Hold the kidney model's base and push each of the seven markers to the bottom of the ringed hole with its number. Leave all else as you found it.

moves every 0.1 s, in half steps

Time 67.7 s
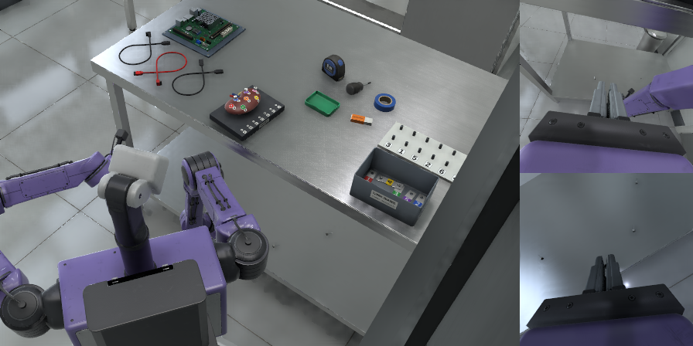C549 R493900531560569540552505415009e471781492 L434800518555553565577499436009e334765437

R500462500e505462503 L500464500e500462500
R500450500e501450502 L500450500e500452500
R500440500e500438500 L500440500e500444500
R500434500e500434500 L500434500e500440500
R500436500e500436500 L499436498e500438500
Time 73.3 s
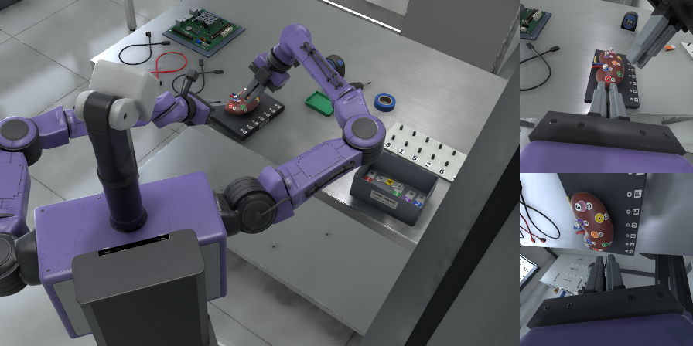C549 R501755535447584494569539439009e564717462 L483759532560550563572500431009e376723460

hold
R500502500
hold
hold
hold
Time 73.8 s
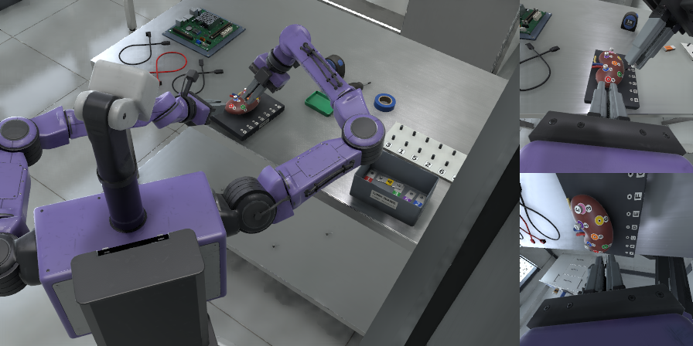C549 R501755535447585494569539439009e564717462 L483759532560550563572500431009e376723460

hold
hold
R500498500
R499498498
hold
R499498498
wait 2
R497512505 L504512505
R495522510 L507526508
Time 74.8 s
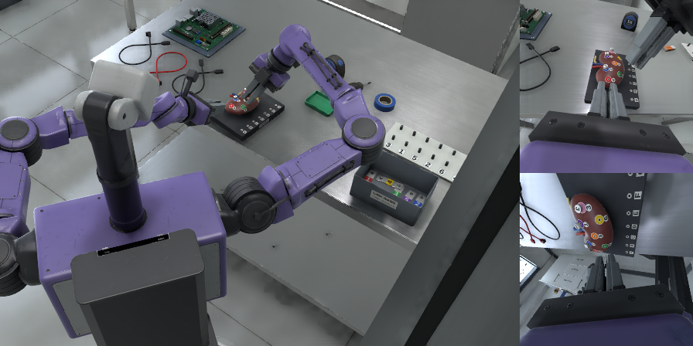C549 R501755535447585494569539439009e564717462 L483760532560550563572500431009e376723460

R495526512 L510540512
R497518509 L510542512
R499510504 L507536508
L505526503
L502520499
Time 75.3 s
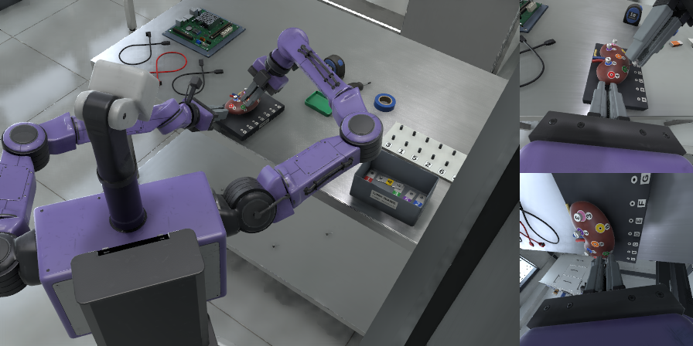C549 R500759537447585494569539439009e563716463 L485767534560550563572500431009e379728460

L500516500
hold
hold
hold
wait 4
R498502501
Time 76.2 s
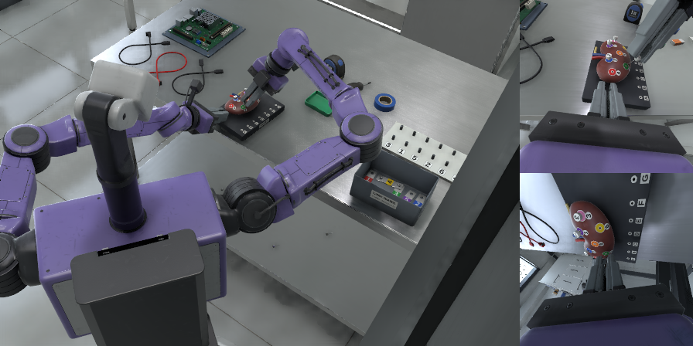C549 R500759536447585494569539439009e563716463 L485769534560549563572500431009e379730460

R498504501
hold
R498506501
R499506502
R499508502
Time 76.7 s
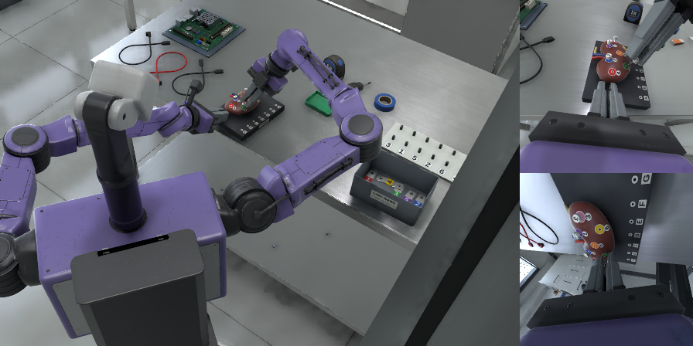C549 R500760537447585494569539439009e563716463 L485769534560549563572500431009e379730460

R497508505
R497508505
hold
R499504502
hold
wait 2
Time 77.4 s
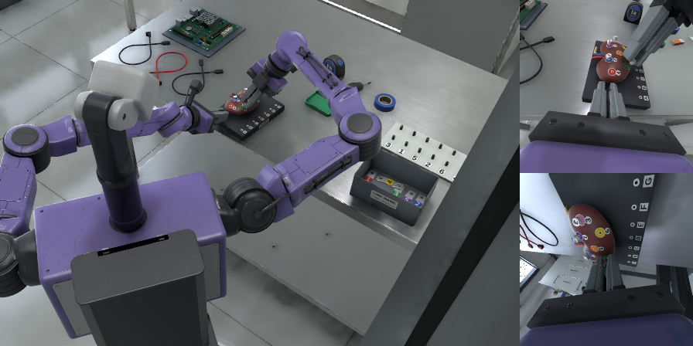C549 R500761537447585494569539439009e563716464 L485769534560550563572500431009e379730460

hold
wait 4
R499502502501500502510
R499502502501500502506
hold
R500500500
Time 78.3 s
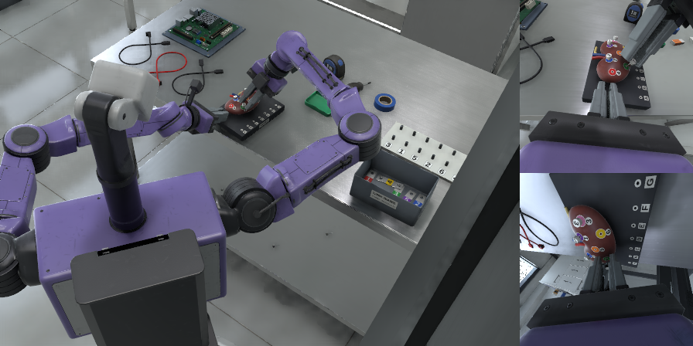C549 R500762538446584494569540439015e563716464 L485769534560549563572500431009e379730460

R498494494
R497482484
R492476475
R487478471
R486486475
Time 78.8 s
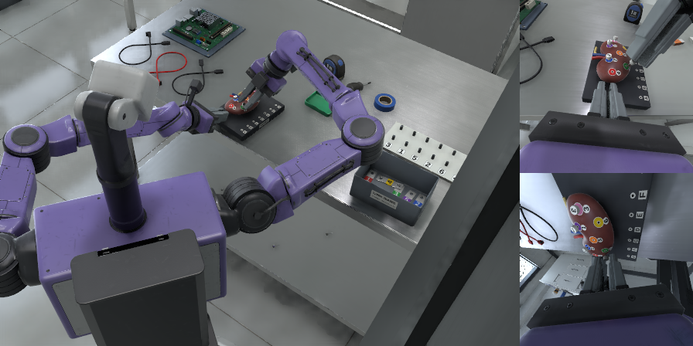C549 R498758534446584495568540439015e564718462 L485769534560550563572500431009e379730460

R491494484
hold
hold
R500500500500500500485
hold
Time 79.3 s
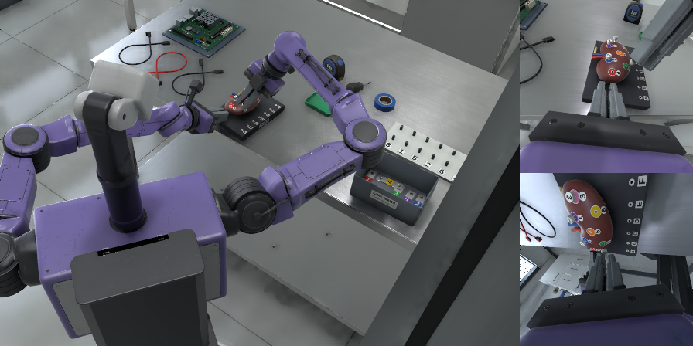C549 R497758532446584495568540439000e565719461 L485769534560550563572500431009e379730460

hold
hold
R499504502
R497510505
R498516507
R497518509
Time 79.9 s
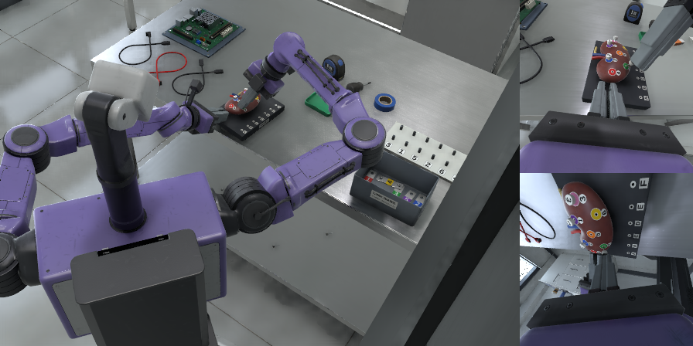C549 R497759533446584495568540439000e565718461 L485769534560550563572500431009e379730460

R497516509
R498516507
hold
R499508502
hold
hold
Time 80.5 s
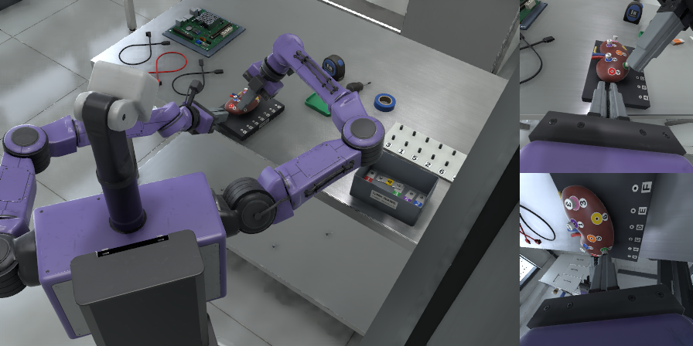C549 R497761534446584495568540439000e564718462 L485769534560550563572500431009e379730460

R502486493 L494480495
R499468484497502497538 L482458489
R466466477490504488500 L453440477
R425480475481508479500e457430536 L420438464501498502500
R390510477477510472500 L391450460498496501500
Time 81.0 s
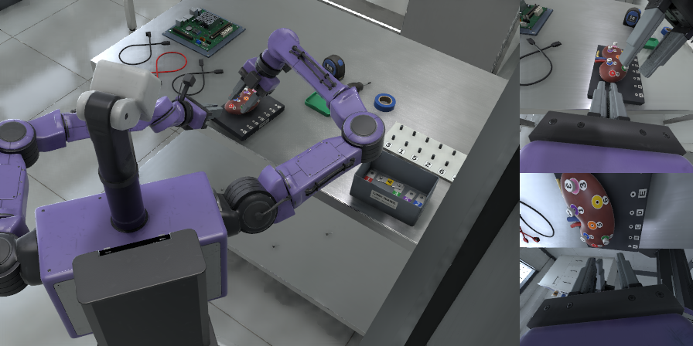C549 R493757531450586492569533436038e562713463 L479761531559550563572501431009e371724459

R378536479476514470500 L373464462
R390560469484518467500 L369474463496496501500
R408576453492524467500 L369478463497494503500
R428588436500528466500 L369478461497494503500
R444596427506530467500 L371478462497494503500
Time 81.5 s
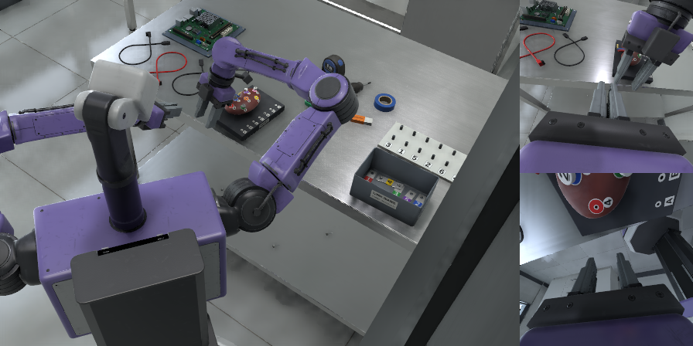C549 R471769523471595487564509424038e546698474 L452755523556551565575500434009e347718448

R459600421513530467500e445454511 L388482468
R468602418517530468500e432450510 L413486475499496502500
R478602415520530471500 L447492483
R484602415520528471500 L474496491
R493602416520528471500
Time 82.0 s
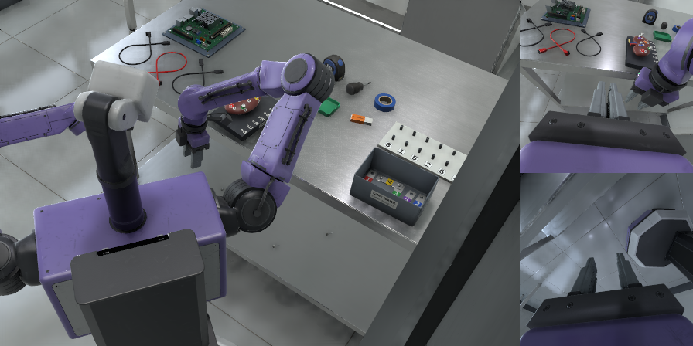C549 R463790506493600502547505412038e529687477 L435752518554552566577501436009e334716437

R503606420520526471500e324456512
R517610426520522471500e308478509
R530612434520518471500e301504505
R551612449521512473500e315532503
R569608464520506475500e343556506
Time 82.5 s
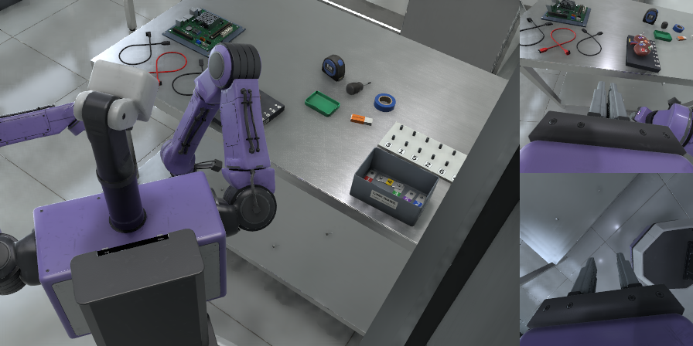C549 R467814491517597516534510407038e489683479 L434752518554553566577501436009e334716437

R588600486517498480500e395572520
R599590503512492484500e449582539
R607584515510488486500e496588554
R607578521509486487500e523590560
R594566521509488489500
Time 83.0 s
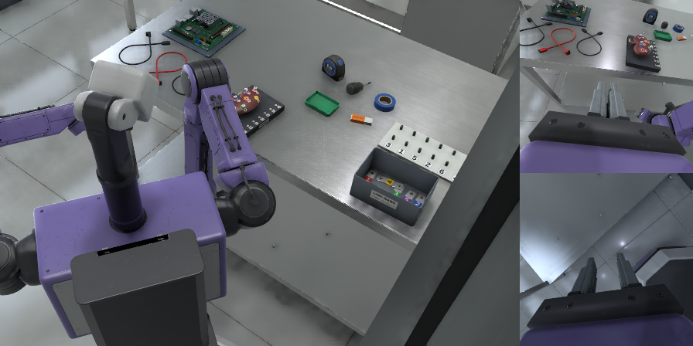C549 R488834491528592526540513409038e478700487 L434752518554553566577501436009e334716437

R576550516508490491500
R547530511
R523514506503496497500 L500500500
hold
hold
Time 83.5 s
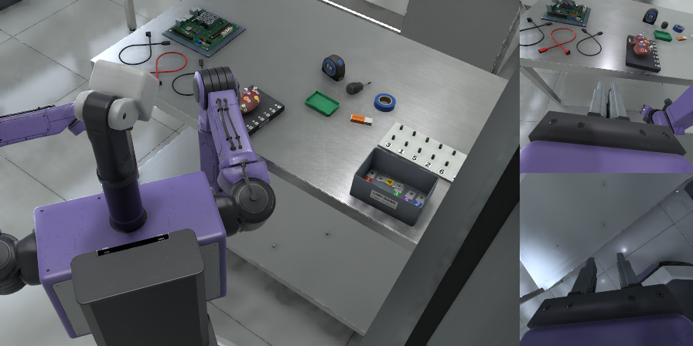C549 R498841493531590531545515412038e482709493 L434752518554553566577501436009e334716437

hold
R500502500 L500502500
R500508500e499508498 L500508500e498516501
R500520500e499518498 L500520500e498526501
R500532500e499530498 L500532500e498538501
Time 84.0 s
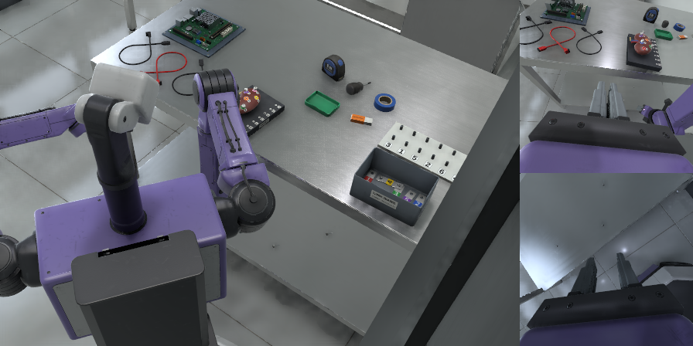C549 R498843493531590531545515412038e482711492 L434754518554553565577501436009e334718437

R500542500e500542500 L500542500e500544500
R500554500e501554502 L500554500e500552500
R500564500e499564504 L500564500e498560501
R500564500e499564504 L500564500e498560501
R500556500e501556502 L500556500e500554500
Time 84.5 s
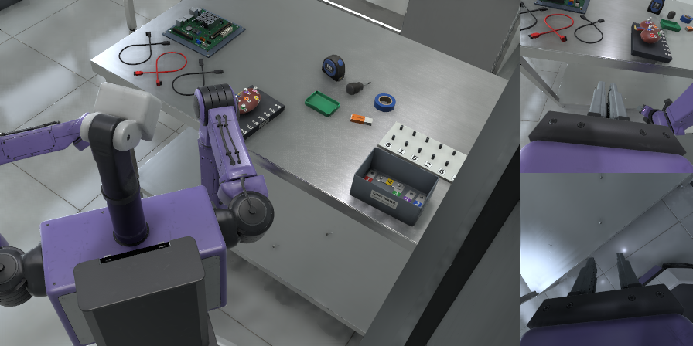C549 R498855493531590531545515412038e482722493 L434766518554553566577501436009e334729437

R500554500e500554500 L500554500e500552500
R499554498e500554500 L499554498e500554500
R500552500e500552500 L500552500e500554500
R500552500e500552500 L500552500e500552500
R500550500e500550500 L500550500e500552500
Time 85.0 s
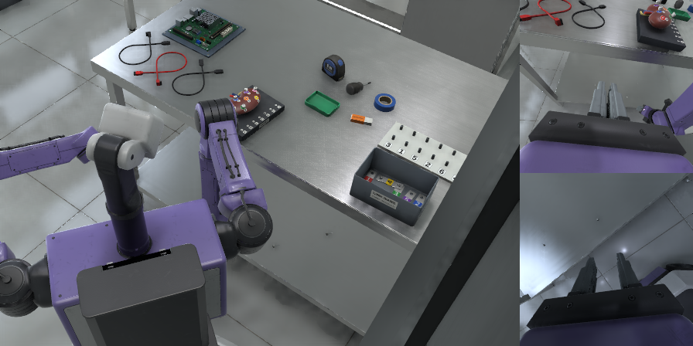C549 R498866493531590531545515412038e482734493 L434778518554553566577501436009e334740437

R500550500e500550500 L502550499e500550500
R500552500e500550500 L500552500e500552500
R500554500e500554500 L500554500e500554500
R500556500e500556500 L500556500e500554500
R500554500e500554500 L500554500e500554500
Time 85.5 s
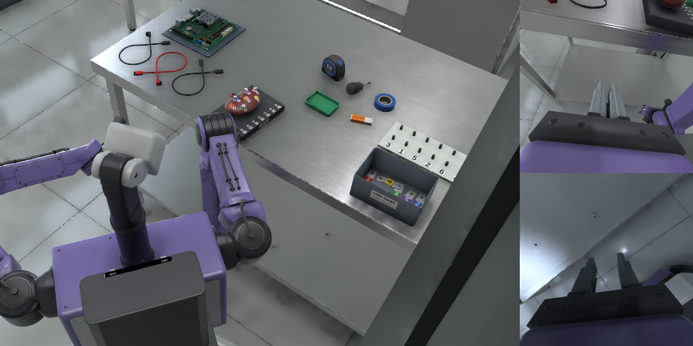C549 R498878493531590531545515412038e482745493 L434789518554553566577501436009e334751437

R500550500e500550500 L500550500e500552500
R499550498e500550500 L500550500e500550500
R499548498e500548500 L500550500e500550500
R500548500e500548500 L500550500e500550500
R500548500e500548500 L500548500e500550500
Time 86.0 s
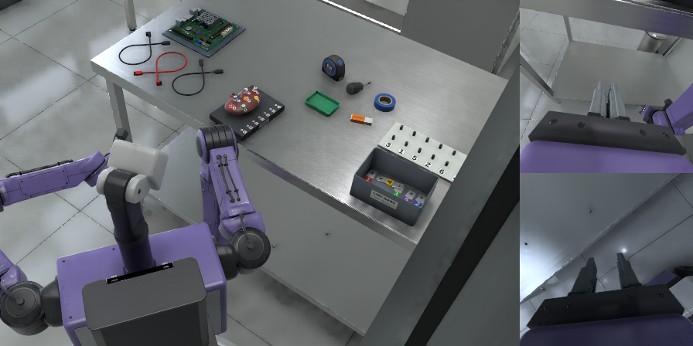C549 R498888493531590531545515412038e482756493 L434800518554553566577501436009e334762438

R500548500e500548500 L499546498e499548498
R500550500e500550500 L499548498e499550498
R500548500e499548498 L500548500e500550500
R500544500e501542498 L500544500e500548500
R500534500e501532496 L500534500e501540498
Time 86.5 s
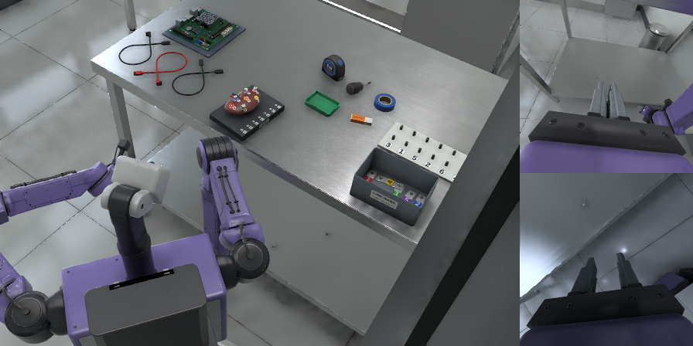C549 R498898493531590531545515412038e482766493 L434810518554553566577501436009e334773437

R500522500 L500522500
hold
hold
hold
R521504512501502496500
R544508528501504491500
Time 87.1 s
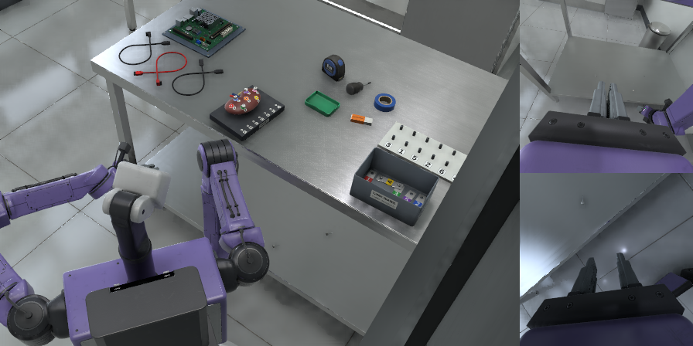C549 R498900493531590531545515412038e482769492 L434812518554553566577501436009e334776437

R575514546502506485500
R597516558500508481500
R611518568502508479500
R616518571504510478500
R617518573504510478500
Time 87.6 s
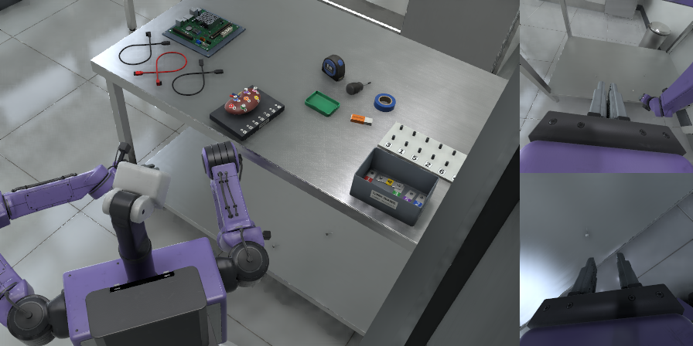C549 R518904506544585530542510410038e485774495 L434812518554553566577501436009e334776437

R618516570503510476500
R618516570503508476500
R616516571503508476500
R617516573503508476500
R617516573503510476500
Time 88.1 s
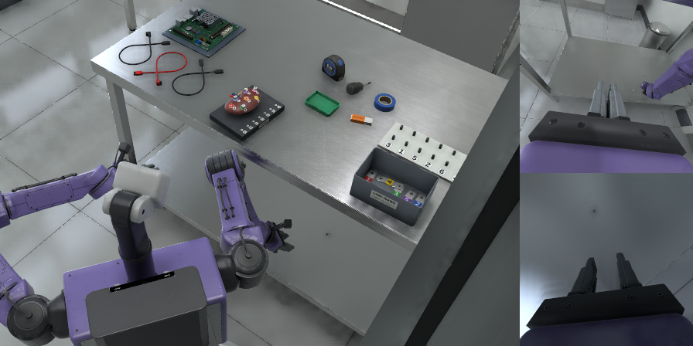C549 R543908521560575528537505407038e486786497 L434812518554553566577501436009e334776437

R614516572503510476500
R614518572503510476500e547576504
R614518572504508478500e575572504
R611518568504508478500e592572501
R600526559504508480500e587576490
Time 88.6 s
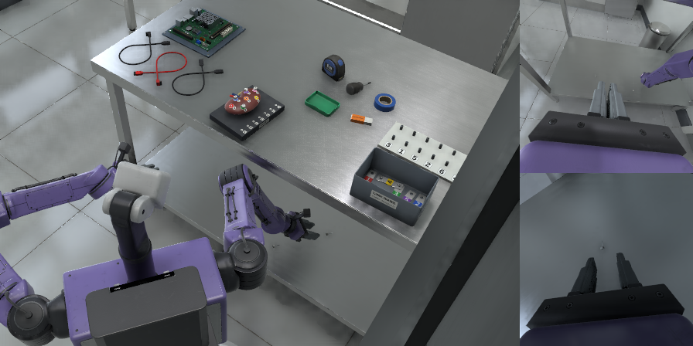C549 R568911536573563524531501405038e498802498 L434812518554553566577501436009e334776437

R581534546504506484500
R557542529
R534544515
R514534506
R505518503
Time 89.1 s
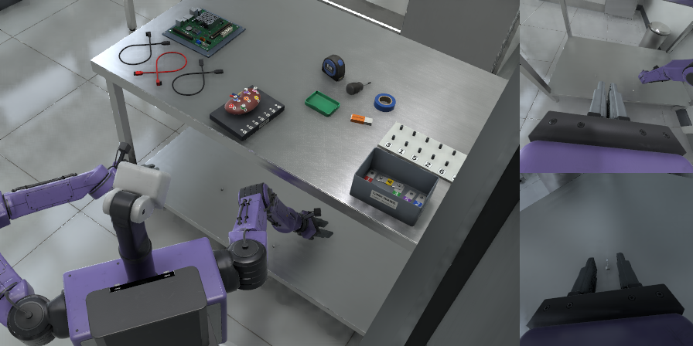C549 R580919542578558523528500404038e510816494 L434812518554553566577501436009e334776437

hold
hold
hold
R503514503500502500485
R507524504500504500500
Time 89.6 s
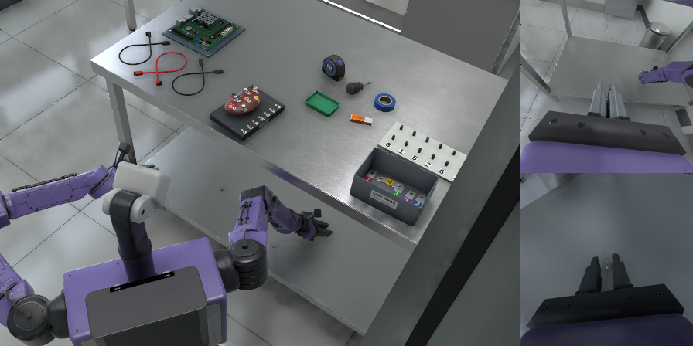C549 R580921543579558523528500404023e510818493 L434812518554553566577501436009e334776437

R509530501
R506526500
hold
R500508500
R500504500500500500500
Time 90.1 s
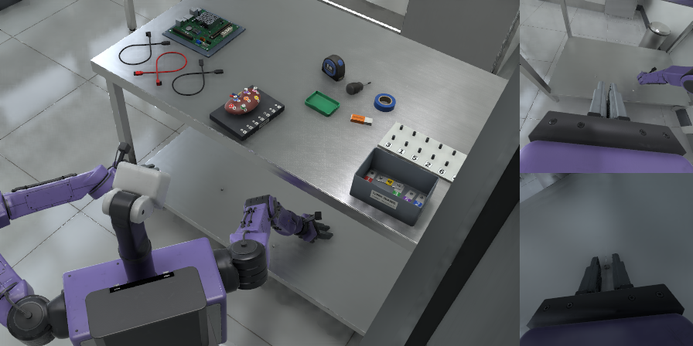C549 R581925543579557522526500404023e513824490 L434812518554553566577501436009e334776437

R500504500500500500477
hold
hold
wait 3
R500484500
R497464497
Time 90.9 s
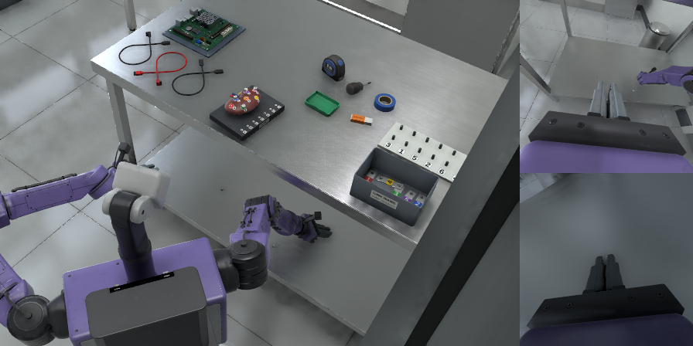C549 R581924543579557522526500404008e513824490 L434812518554553566577501436009e334776437

R478448477503502495500
R456444453505504490500
R437462431508504485500e405458517
R427478418511504482500
R420494411511506482500
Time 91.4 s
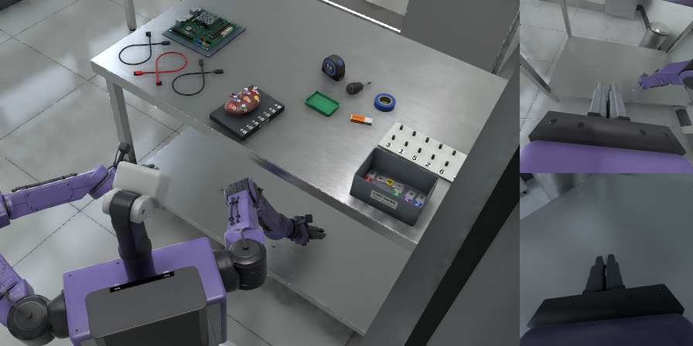C549 R572916533583552523525503403008e498813495 L434812518554553566577501436009e334776437

R417500408511506482500
R417502408511506482500
R420502411511504482500
R430502423510504484500e437518473
R445502437509504487500
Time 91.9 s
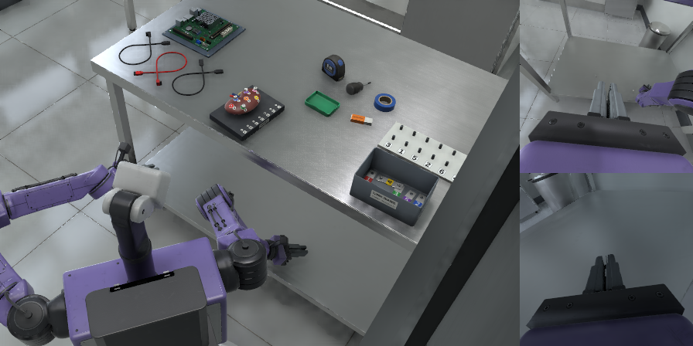C549 R555916515589539524523508403008e479816490 L434812518554553566577501436009e334776437

R467502462
R484500482
hold
hold
hold
hold
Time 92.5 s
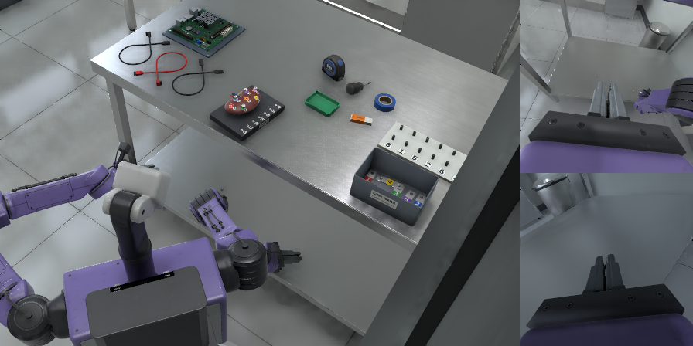C549 R551916510590536524522509403008e475817489 L434812518554553566577501436009e334776437

R500496500 L500494500
R500488500e500488500 L500486500e500488500
R500478500e502478499 L500476500e500478500
R500466500e502466499 L500466500e500466500
R500456500e500456500 L499456498e500456500
